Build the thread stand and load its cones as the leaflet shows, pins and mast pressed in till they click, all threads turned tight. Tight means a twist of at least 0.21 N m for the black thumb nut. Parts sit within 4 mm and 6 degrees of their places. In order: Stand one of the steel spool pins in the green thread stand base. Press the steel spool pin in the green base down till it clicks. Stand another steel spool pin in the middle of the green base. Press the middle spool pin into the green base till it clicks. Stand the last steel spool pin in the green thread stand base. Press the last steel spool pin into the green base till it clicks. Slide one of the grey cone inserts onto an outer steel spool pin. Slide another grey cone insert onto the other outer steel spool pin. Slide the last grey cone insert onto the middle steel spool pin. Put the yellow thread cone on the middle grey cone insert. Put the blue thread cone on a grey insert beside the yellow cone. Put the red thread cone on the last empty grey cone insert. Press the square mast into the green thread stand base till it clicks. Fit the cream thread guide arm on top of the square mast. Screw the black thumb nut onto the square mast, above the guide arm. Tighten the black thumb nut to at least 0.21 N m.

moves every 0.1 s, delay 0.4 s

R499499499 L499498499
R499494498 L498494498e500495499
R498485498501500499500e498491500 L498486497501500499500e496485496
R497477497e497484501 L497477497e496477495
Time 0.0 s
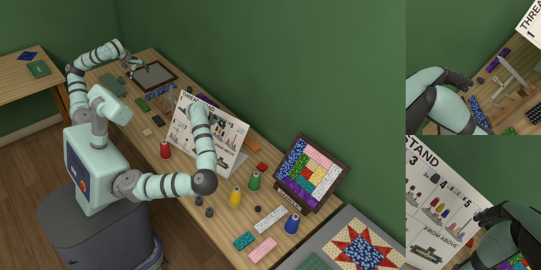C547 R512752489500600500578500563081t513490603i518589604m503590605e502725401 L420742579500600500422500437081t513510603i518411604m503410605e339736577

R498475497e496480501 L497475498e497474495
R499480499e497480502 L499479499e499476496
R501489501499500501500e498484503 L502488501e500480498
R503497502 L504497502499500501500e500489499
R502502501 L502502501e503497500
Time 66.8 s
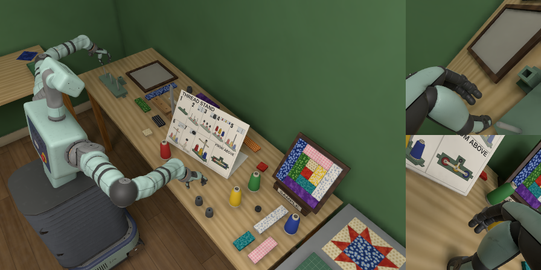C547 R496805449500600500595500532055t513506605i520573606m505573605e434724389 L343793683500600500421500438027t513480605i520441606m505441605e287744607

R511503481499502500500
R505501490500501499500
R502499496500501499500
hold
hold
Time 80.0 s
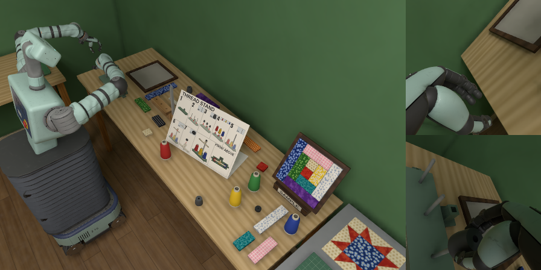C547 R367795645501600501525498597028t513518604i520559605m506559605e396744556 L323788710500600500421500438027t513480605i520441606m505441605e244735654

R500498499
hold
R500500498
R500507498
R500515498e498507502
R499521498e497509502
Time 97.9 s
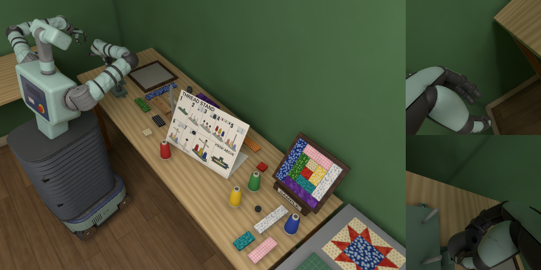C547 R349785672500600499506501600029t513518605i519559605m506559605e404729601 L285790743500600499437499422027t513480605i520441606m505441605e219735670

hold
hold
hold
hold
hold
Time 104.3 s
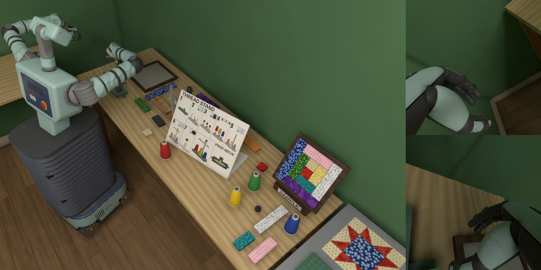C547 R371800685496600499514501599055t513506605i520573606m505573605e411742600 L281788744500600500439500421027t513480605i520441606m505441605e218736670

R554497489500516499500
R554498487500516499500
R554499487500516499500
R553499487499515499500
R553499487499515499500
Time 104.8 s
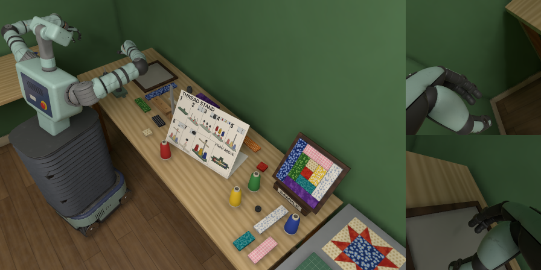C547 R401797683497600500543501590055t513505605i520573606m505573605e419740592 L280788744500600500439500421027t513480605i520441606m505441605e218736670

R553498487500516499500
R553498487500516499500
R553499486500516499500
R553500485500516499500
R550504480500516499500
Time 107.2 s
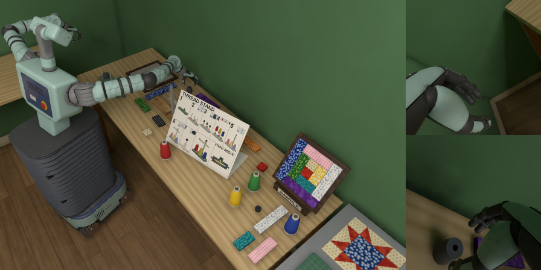C547 R479810649500600500597500523055t513505605i520573606m505573605e429748575 L280788744500600500439500421027t513480605i520441606m505441605e218736670

R500510498t500501500m500499500
R499502499t500504500i500497500m500498500
Rt499500500i500499500m500499500
hold
Rt500502500i500498500m500497500
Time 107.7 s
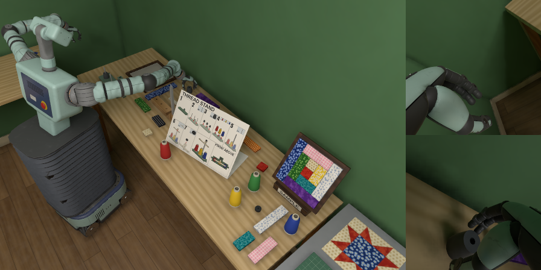C547 R478820650500600500597500523049t513509605i520571606m505570605e428754577 L281788744500600500439500421027t513480605i520441606m505441605e218736670

Rt500504500i500495500m500495500
R500498498
Rt500505500i500495500m500495500
Rt500504500i500494500m500495500
Rt500505500i500494500m500495500
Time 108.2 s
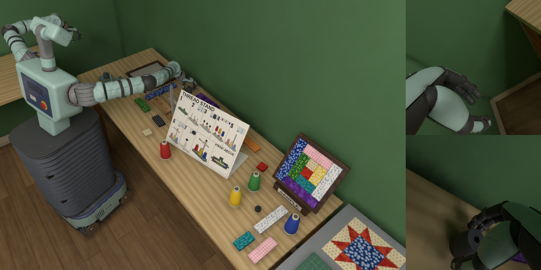C547 R478820650500600500597500523043t513512605i520567606m505566605e428754577 L280788744500600500439500420027t513480605i520441606m505441605e218736670

Rt500505500i500494500m500495500
Rt500501500i500498500m501500500
Rt500507498i500496499m500498499
Rt501514497i499494498m500495498
Rt502518495i499492497m500492497
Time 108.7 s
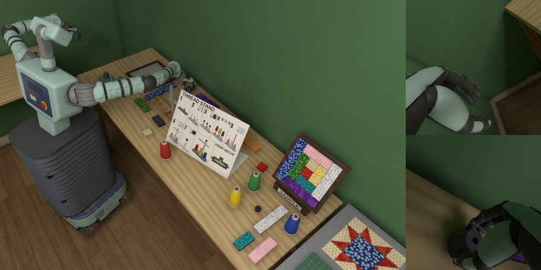C547 R478820650500600500597500523031t513516605i520560606m505560605e428754577 L280788744500600500439500421027t513480605i520441606m505441605e218736670

Rt502516496i499492498
Rt502517496i499491498m500491498
Rt501516496
hold
R499497499
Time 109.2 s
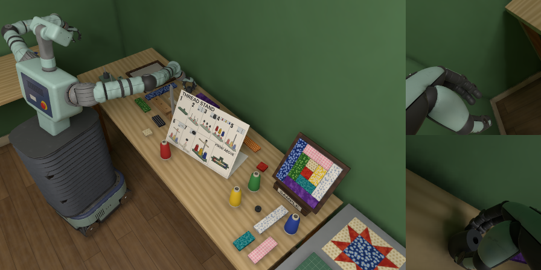C547 R478820650500600500597500523029t513518604i520559605m505560605e428754577 L280788744500600500439500421027t513480605i520441606m505441605e218736670

R497488499
R493478499
R478477500
R461481502
R452483503
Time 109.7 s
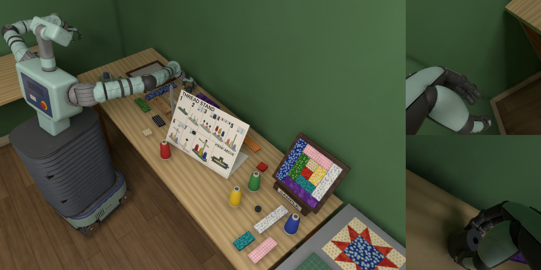C547 R478818650500600500597500523028t513518604i521559605m505559605e428753577 L281788744500600500439500421027t513480605i520441606m505441605e218736670

R449485504
R447485504
R447486504
R447486504
R447485504
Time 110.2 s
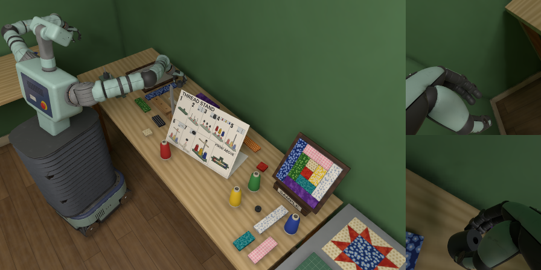C547 R458808652501600501597499523028t513518604i521559605m505559605e430743574 L280788744500600500439500420027t513480605i520441606m505441605e218736670

R448485505e489491519
R447486505e487493521
R448486504e485491522
R448485504499501500500e482490524
R448485504e478486526
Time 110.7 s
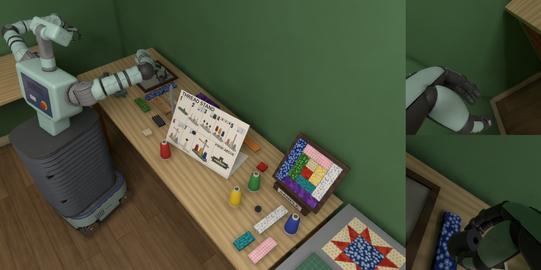C547 R429801655501600500597499523028t513518604i521559605m505559605e426735580 L280788744500600500439500421027t513480605i520441606m505441605e218736670

R448485504e475481525
R448486504
R449485504
R449485504
R449486504
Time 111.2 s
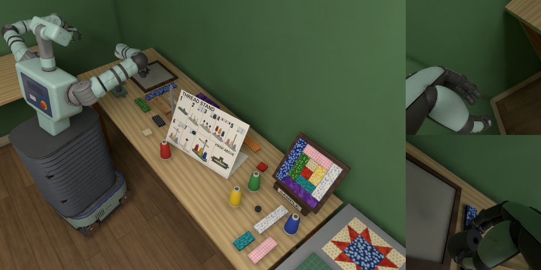C547 R400794658501600500597499522028t513518604i521559605m505559605e416727592 L280788744500600500439500421027t513480605i520441606m505441605e218736670

R449486504
R449485504
R452486503e465497518
R458489502
R472499501
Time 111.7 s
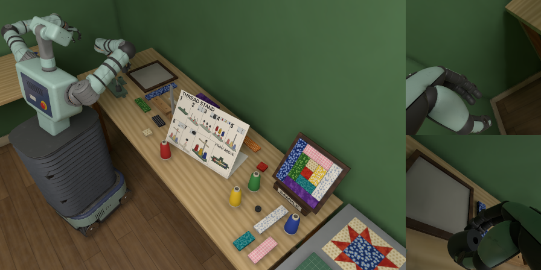C547 R372787661501600499597499522028t513518604i521559605m505559605e399721605 L280788744500600500439500421027t513480605i520441606m505441605e218736670

R486507500
R495506499
hold
R500499499
hold
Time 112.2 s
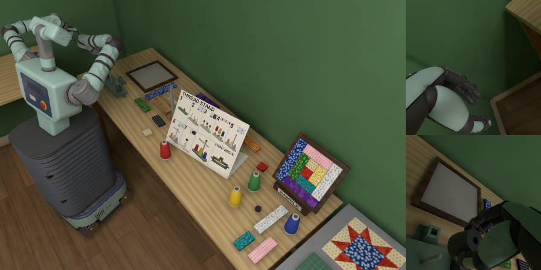C547 R353785663501600499598499522028t513518604i521559605m505559605e385720611 L280788744500600500439500421027t513480605i520441606m505441605e218736670

R500500498
R500507498499499500500
R500515499498500499500
R500516499498500499500
R499514498498500499500
R499510498t502516496m499491496
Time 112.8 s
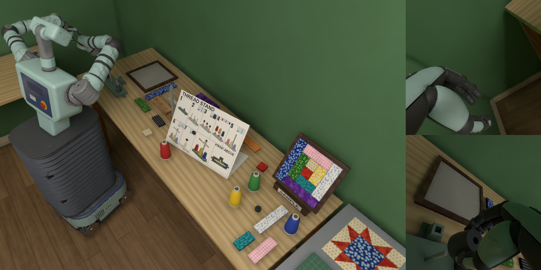C547 R353786663501600499597500522028t513518604i521559605m505559605e384722612 L280788744500600500439500421027t513480605i520441606m505441605e218736670

R500506498
R501504498
R501504498
hold
hold
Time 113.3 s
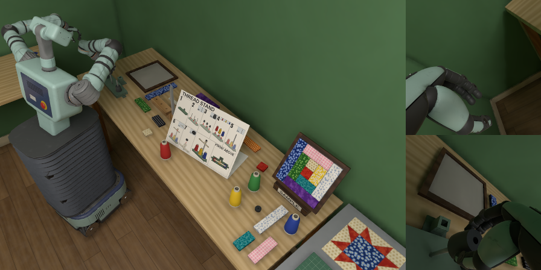C547 R352794663502600496597499523028t513518604i521559605m505559605e383726614 L280788744500600500439500421027t513480605i520441606m505441605e218736670

hold
hold
hold
hold
hold
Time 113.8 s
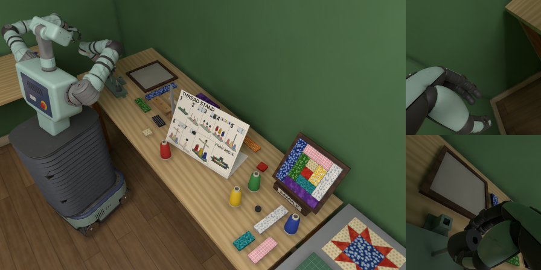C547 R352796662502600496597499523028t514518604i521558605m504558605e383727614 L280788744500600500439500421027t513480605i520441606m505441605e218736670

R501508498t500517496i498491498
R501517498
R501521499e500521504
R502522499
R502524498
R501523498
R501519499t499517496m501493498
R501515499
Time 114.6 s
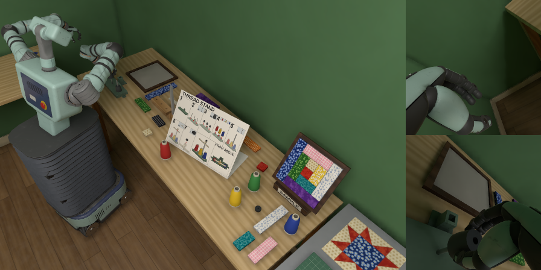C547 R353804663502600495597499523028t514518604i520559605m504558605e383734615 L280788744500600500439500421027t513480605i520441606m505441605e218736670

R501508498
hold
hold
Rt500509498i499496499m500496498 L513494495500504500500
R502498498t499500500i500499500m499500500 L526490491500508500500
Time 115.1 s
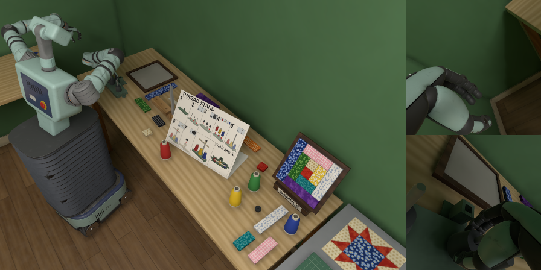C547 R353815663502600496597499523028t513518604i520558605m505559605e382741616 L280788744500600500439500420027t513480605i520441606m505441605e218736670

Rt500499500i500501500m500501500 L538486487500512500500
R501497498t500499500i500502500m500502500 L546483484500515500500
R500496498t500499500i500503500m500503500 L550482484500517500500
R500494498t500498500i500503500m500503500 L550482484500517500500
R501484498t500493500i500509500m500508500 L549482483500516500500
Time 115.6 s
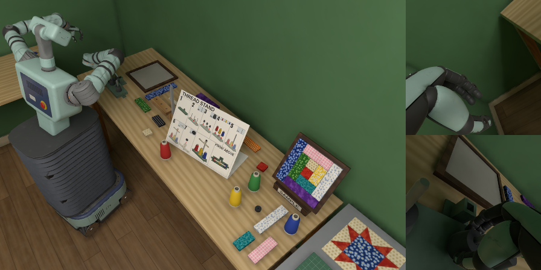C547 R353815663502600496597499523031t513516605i520559605m505559605e383741616 L288786742500600500433500426027t513480605i520441606m505441605e221738674

R503475495i500509500m500509500 L549482483500516499500
R511475481t499495500 L546483484500515499500
R522478470500499501500e532483485 L541485486501514500500
R533474479e537483480 L532488489501511500500
R540468494500499500500 L522492492500507499500
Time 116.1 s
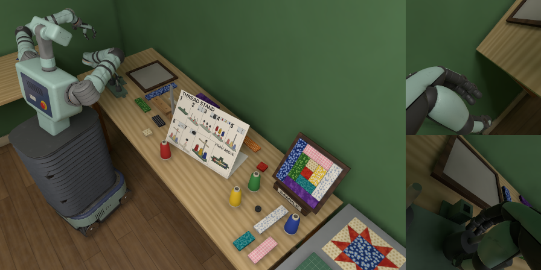C547 R354810662502600496597499523042t513511605i520566605m505565605e384736615 L315777734499600500414499450027t513480605i520441606m505441605e236744683

R542464501 L510495496
R541463503 L502497498
R541463503500499500500
R542464503
R542464503501499500500
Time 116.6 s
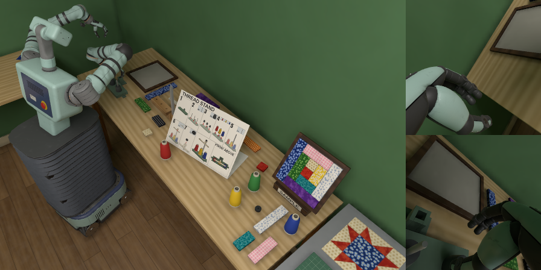C547 R369796654501600497597500524050t513508605i520570605m505570605e401724605 L333772728500600500405500468027t513480605i520441606m505441605e248745687

R542464503
R542463503e513491480
R542463503e511492481
R542465503501499500500
R543467502
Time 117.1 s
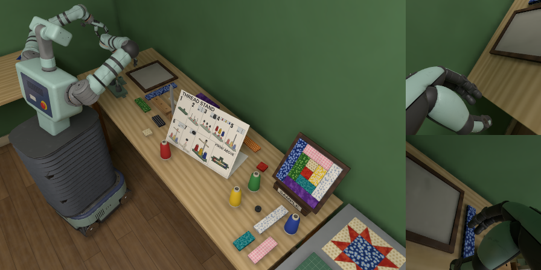C547 R392776657501600497597500526050t513508605i520571605m505570605e411713590 L333771728500600500405500468027t513480605i520441606m505441605e248746687

R546473500501499499500
R550481497501499499500
R552493494501499500500
R553504491501499500500
R553510489
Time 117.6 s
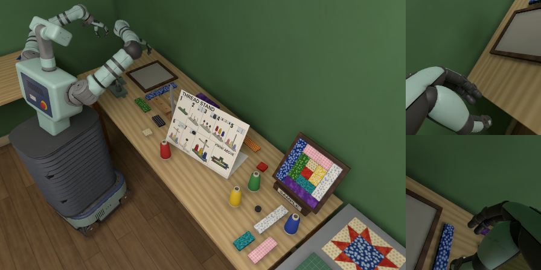C547 R416758659500600498596500527050t513508605i520571605m505570605e416709580 L332771728500600500405500468027t513480605i520441606m505441605e248745687

R551513488501499499500
R550515488
R550515488501499500500
R551515488
R550514488501499500500
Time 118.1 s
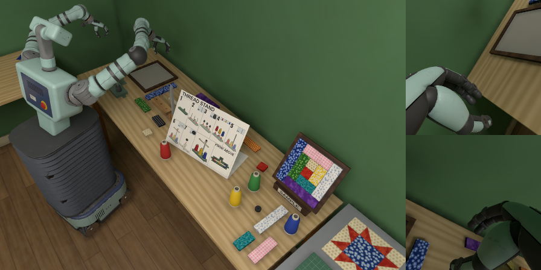C547 R444758656500600498596500529050t513508605i520571605m505570605e424715572 L333771728500600500405500468027t513480605i520441606m505441605e248745687

R546513489
R542512490501499499500
R532509493
R521506495
R509502497
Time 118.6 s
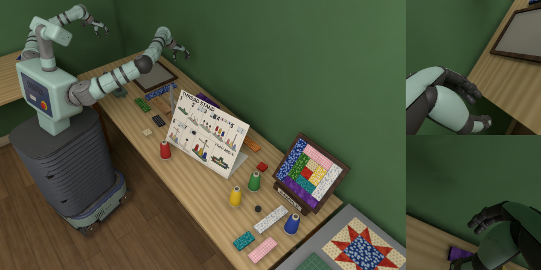C547 R472767650499600499595501531050t513508605i520571605m505570605e428724570 L333771728500600500405500468027t513480605i520441606m505441605e248745687

R501499499
hold
hold
hold
hold
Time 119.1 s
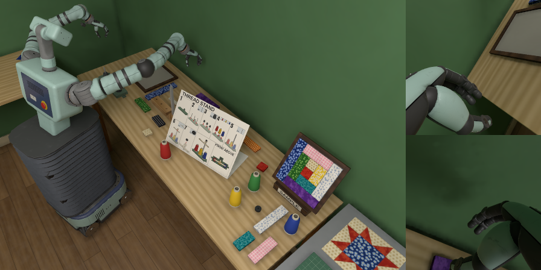C547 R486771647500600500595500532050t513508605i520571605m505570605e428728572 L333771728500600500405500468027t513480605i520441606m505441605e248745687

R498499499
hold
R498498499
hold
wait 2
B500499499
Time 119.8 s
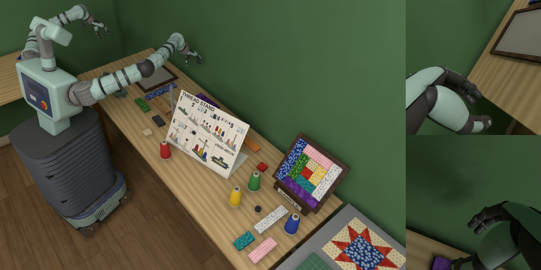C547 R485771647500600500595500532050t513508605i520571605m505570605e428728572 L333771728500600500405500468027t513480605i520441606m505441605e248745687

B500494497
B500487494
B500480491
B500473488
B499467485
B499461482
B499455479
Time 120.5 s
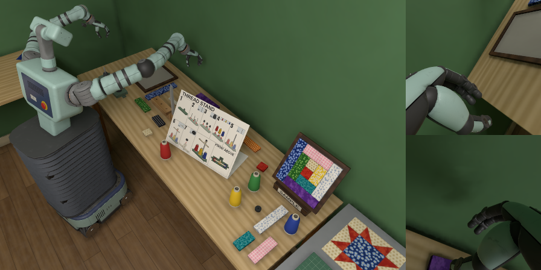C547 R488771643501600500595500530050t513508605i520571605m505570605e433728567 L337772726501600500405501469027t513480605i520441606m505441605e254745685

B499450476
B499446474
B499441472
B498437471
B498434469
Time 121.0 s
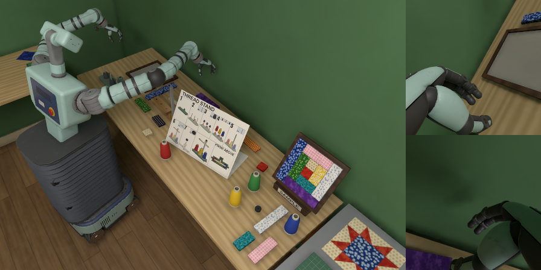C547 R510771617500600500597500524050t513508605i520571605m505570605e450728543 L365772710501600500403500476027t513480605i520441606m505441605e281745674

B498432468
B497430467
B497429467
B498428466
B498428466
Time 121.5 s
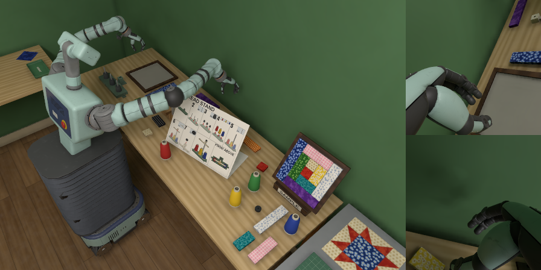C547 R542771571500600500599500513050t513508605i520571605m505570605e474728504 L408771680500600500401500487027t513480605i520441606m505441605e321745653

B498429467
B498430467
B498432468
B498435470
B498439471
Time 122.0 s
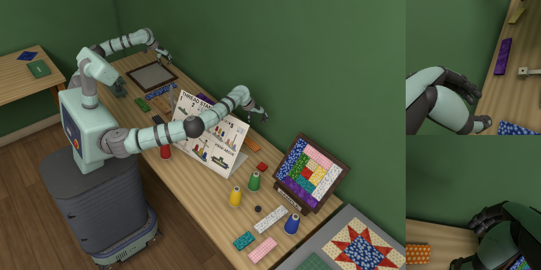C547 R571771514500600500600500500050t513508605i520571605m505570605e496728456 L452771639500600500400500500027t513480605i520441606m505441605e363745624

B498443473
B498447475
B499452477
B499457480
B499463483
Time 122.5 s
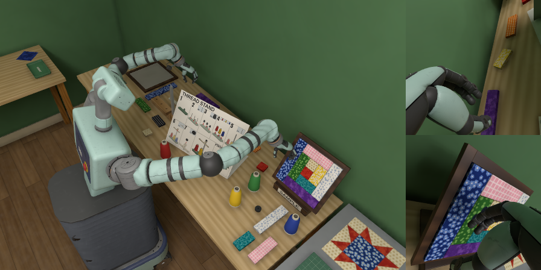C547 R592771459500600500599500488050t513508605i520571605m505570605e509728412 L488771597500600500401500511027t513480605i520441606m505441605e396745593

B500469486
L497499502500500500500 B500476489
B500482492
B500489494
hold
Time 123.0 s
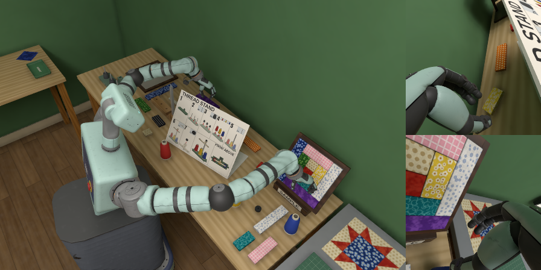C547 R602772421500600500598500481050t513508605i520571605m505570605e515728383 L509771567500600500402500519027t513480605i520441606m505441605e416745572

hold
hold
R494511500t500495500i500505500m500505501 L506491493t500506500i500495500m500495500
R491525497t500492500i500508500m500509501 L515481483t500511500i500489500m500489500
R488535496m500508500 L523474474t500516500i500485500m500484500
